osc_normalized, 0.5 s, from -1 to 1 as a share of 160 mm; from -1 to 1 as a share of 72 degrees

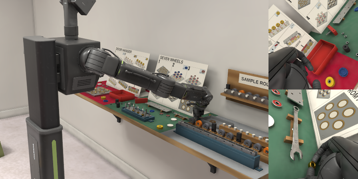R 653 -250 -3, 0 0 -100, 57 82 0, 4, tips 15 26 90, 16 49 91, 5 37 60, -8 34 53, -17 33 48. L 404 379 150, 0 -1 -100, -95 30 0, 12, tips 14 -22 91, 14 -56 91, 6 -37 62, -8 -34 56, -19 -34 49. Base. Camera -625 -1411 640, 57 78 -27, 81 -59 1

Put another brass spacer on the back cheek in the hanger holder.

[-0.094, 0.135, 0.207, -0.002, 0.000, -0.039, 1.00, 0.000, 0.000, 0.000, 0.000, -0.012, -0.001, 0.001, 0.001, -0.020, -0.006, 0.006, -0.018, -0.003, 0.007, -0.013, 0.000, -0.002, 0.000, 0.000, 0.000, 0.000, 0.69, 0.000, 0.000, 0.000, 0.000, 0.000, 0.000, 0.000, 0.000, 0.000, 0.000, 0.000, 0.000, 0.000, 0.000, 0.000, 0.000, 0.000, 0.000]
